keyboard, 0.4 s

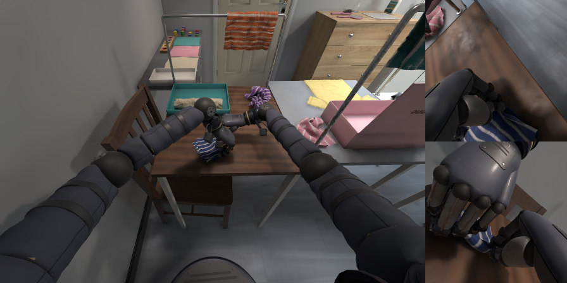R 32 541 520, -48 88 -1, -88 -48 0, 0, tips 13 43 125, 21 51 126, 2 51 126, -12 46 122, -27 49 109. L 30 539 419, -24 97 -1, -97 -24 -1, 0, tips 14 -60 116, 21 -46 121, 2 -58 126, -13 -54 122, -27 -53 109. Base. Head -4 48. Camera 1345, 0 74 67, 100 0 0

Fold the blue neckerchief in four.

R> d17 f3 j1 L> d17 f3 s1
